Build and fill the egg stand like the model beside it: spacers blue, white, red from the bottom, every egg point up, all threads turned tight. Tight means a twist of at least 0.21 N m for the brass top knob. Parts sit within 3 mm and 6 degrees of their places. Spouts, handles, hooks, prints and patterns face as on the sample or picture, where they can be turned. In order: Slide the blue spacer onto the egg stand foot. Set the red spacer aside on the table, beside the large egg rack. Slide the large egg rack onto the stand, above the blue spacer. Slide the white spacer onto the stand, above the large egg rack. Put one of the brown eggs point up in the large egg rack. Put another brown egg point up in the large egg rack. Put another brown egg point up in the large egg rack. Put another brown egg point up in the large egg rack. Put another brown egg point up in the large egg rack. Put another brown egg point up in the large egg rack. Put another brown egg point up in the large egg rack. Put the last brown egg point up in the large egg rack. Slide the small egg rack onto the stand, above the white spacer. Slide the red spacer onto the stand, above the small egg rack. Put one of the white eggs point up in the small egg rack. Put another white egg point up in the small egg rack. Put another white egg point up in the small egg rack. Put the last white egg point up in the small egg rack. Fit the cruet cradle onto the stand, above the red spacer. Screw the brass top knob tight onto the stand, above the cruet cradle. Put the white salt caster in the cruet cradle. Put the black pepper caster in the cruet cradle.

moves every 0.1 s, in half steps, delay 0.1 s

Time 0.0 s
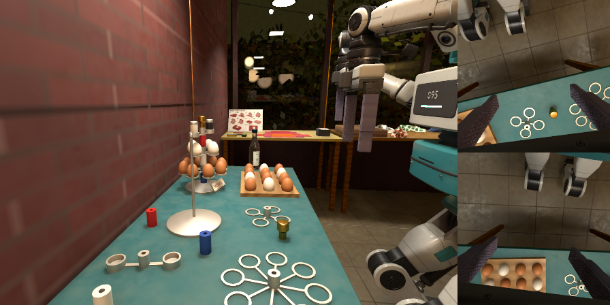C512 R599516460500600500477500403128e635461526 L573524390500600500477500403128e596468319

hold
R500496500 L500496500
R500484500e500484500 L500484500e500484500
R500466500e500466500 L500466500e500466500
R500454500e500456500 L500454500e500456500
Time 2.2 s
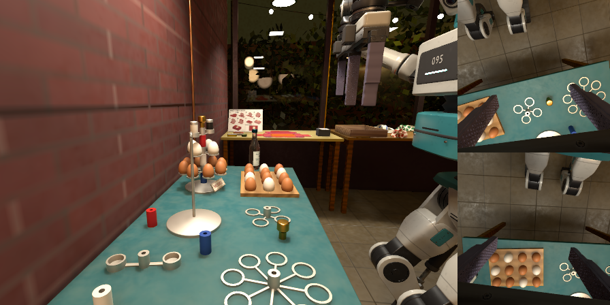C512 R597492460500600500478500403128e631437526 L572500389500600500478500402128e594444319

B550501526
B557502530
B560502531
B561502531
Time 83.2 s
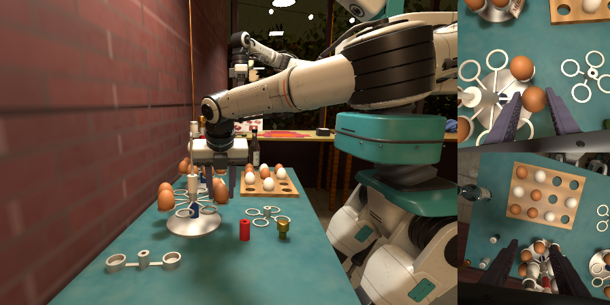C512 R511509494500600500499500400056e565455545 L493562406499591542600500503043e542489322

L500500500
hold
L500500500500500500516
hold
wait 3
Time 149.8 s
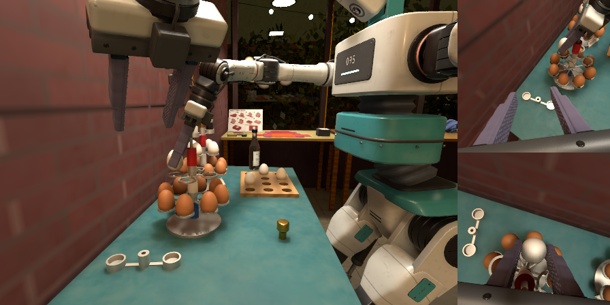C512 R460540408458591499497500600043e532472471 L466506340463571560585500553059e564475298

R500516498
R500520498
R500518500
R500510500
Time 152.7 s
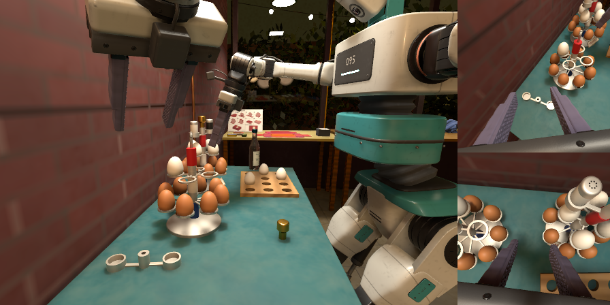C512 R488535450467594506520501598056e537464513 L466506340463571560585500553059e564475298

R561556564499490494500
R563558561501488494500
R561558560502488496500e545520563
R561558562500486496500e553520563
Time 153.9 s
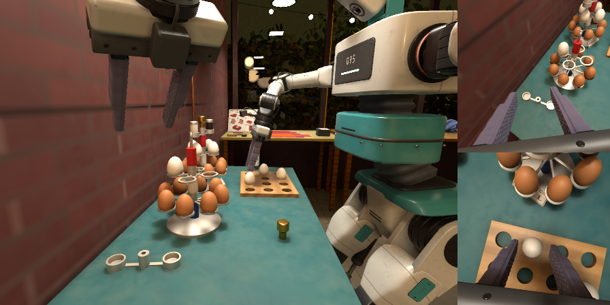C512 R519564480474597499497500600056e564477547 L466506340463571560585500553059e564474298

R500500500
R500502500
R500512500
R502526498
R502546498
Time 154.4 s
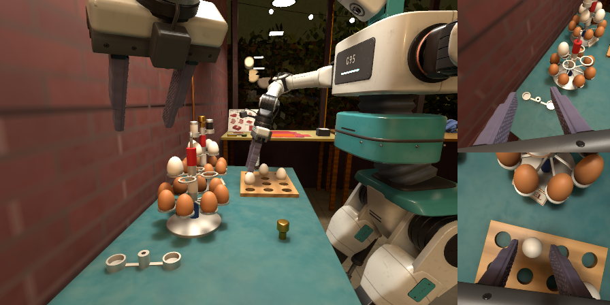C512 R519566480474597499497500600056e564477547 L466506340463571560585500553059e564474298

R500558500
R500550500
R500534500e491508493
R502518498e496502498
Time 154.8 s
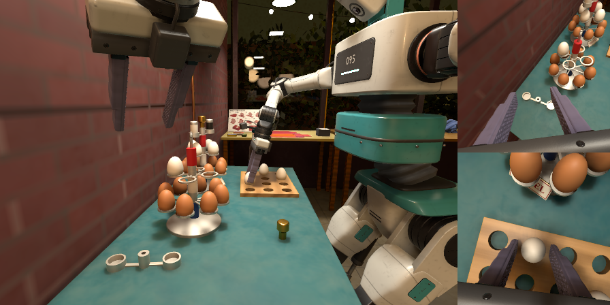C512 R519576480475597499497500600056e562482545 L466506340463571560585500553059e564474298

hold
hold
hold
R500500500500498500484
hold
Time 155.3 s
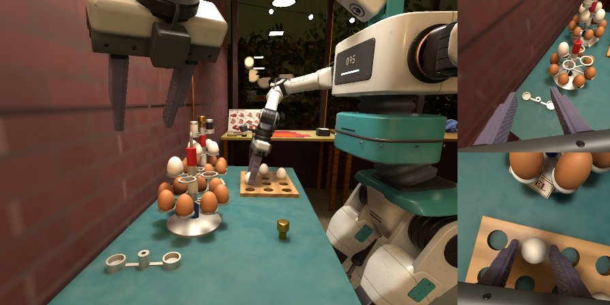C512 R519578480474597499497500600056e561483545 L466506340463571560585500553059e564475298

hold
hold
hold
hold
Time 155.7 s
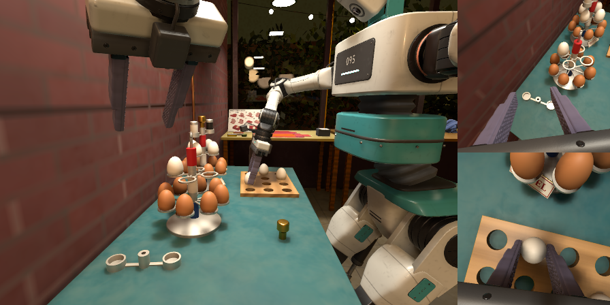C512 R519578480474597499497500600043e561483545 L466506340463571560585500553059e564475298

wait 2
R498486500
R498472496
R491456473
R484446445
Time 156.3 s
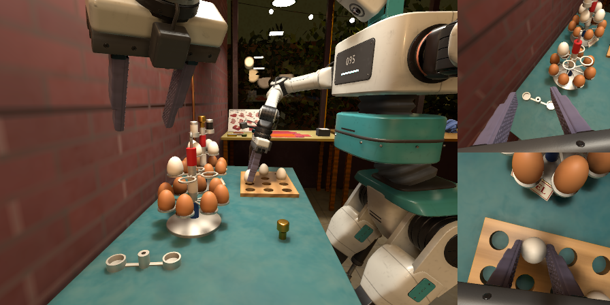C512 R519574479474597499497500600043e562482545 L466506340463571560585500553059e564475298

R476440426e440476446
R473436419
R471436417
R468440415
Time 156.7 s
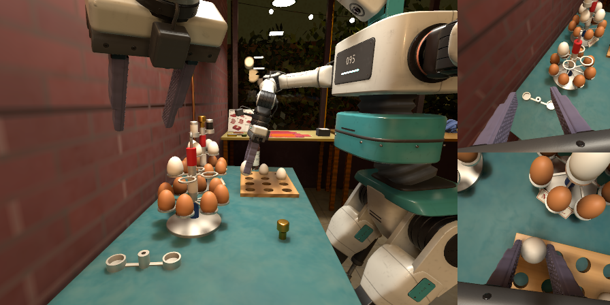C512 R514560463474597499497500600043e550477535 L466506340463571560585500553059e564474298

R466442413
R466446413e455470422
R464448413
R462450412
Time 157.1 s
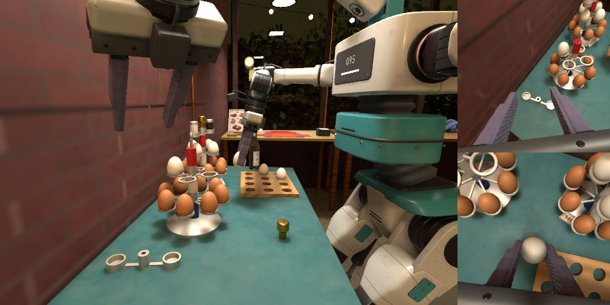C512 R506548444475597499497500600043e539471519 L466506340463571560585500553059e564474298

R460454410
R456460408
R452468409
R450476409
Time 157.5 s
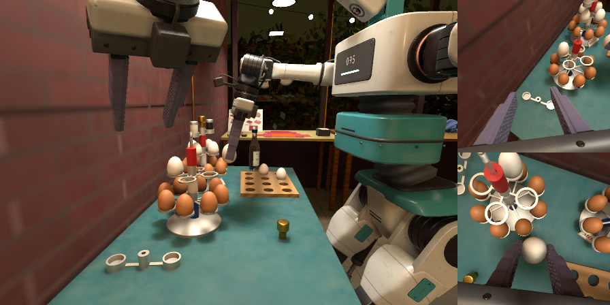C512 R497539424475597499497500600043e532467499 L466506340463571560585500553059e564475298

R449492417
R450506431
R463516456
R480518480
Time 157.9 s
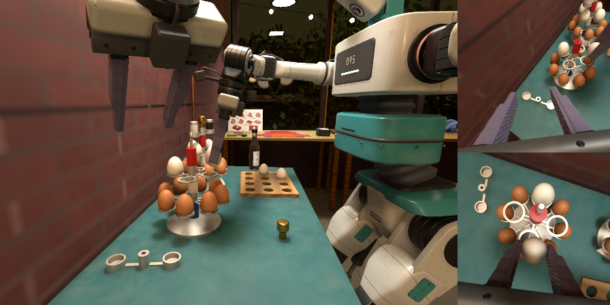C512 R486538407475597499497500600043e531468478 L466506340463571560585500553059e564475298

R489512495
hold
hold
hold
R502510502
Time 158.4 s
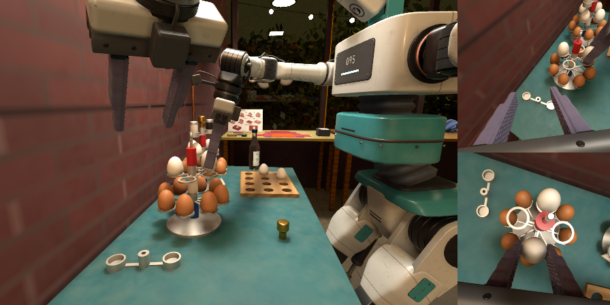C512 R484540405474597499497500600043e531470475 L466506340463571560585500553059e564475298

R502518502
R500520500
R500518500
R500510500
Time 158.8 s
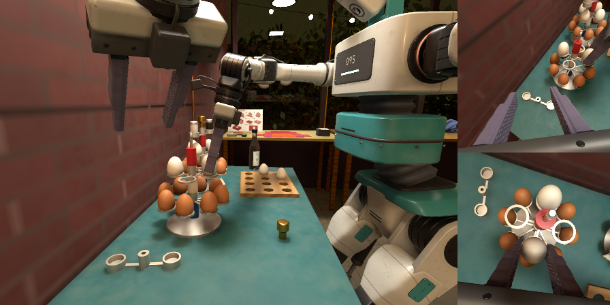C512 R485543405474597499497500600043e531472475 L466506340463571560585500553059e564475298

R500502500
hold
hold
R500500500500502500516
hold
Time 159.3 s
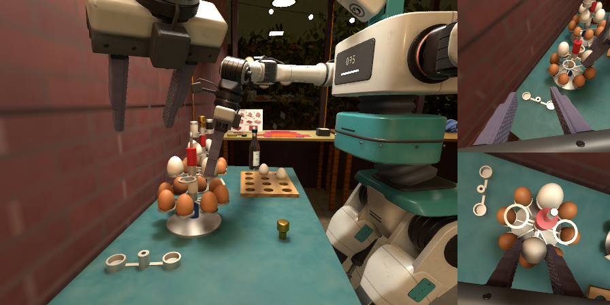C512 R484545405474597499497500600043e531472475 L466506340463571560585500553059e564475298

hold
hold
hold
hold
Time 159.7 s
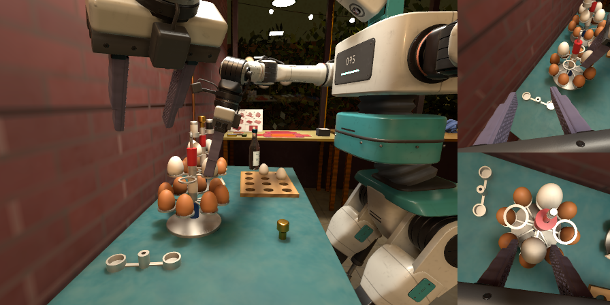C512 R484545405474597499497500600059e531472475 L466506340463571560585500553059e564475298

hold
hold
R500488500
R500472500500498500500
R500452502500496500500
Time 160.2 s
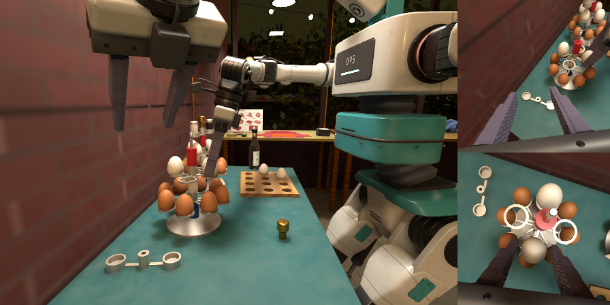C512 R485544405474597499497500600059e531472475 L466506340463571560585500553059e564475298

R503438506500490502500
R513432525500480502500
R523436546500470502500
R533458565500464504500
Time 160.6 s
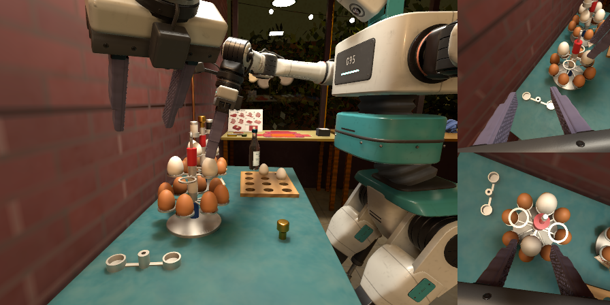C512 R486531408473596497489500599059e531465480 L466506340463571560585500553059e564475298

R540484574498464504500
R547502579498464502500
R551516581500464502500
R555526582500464502500
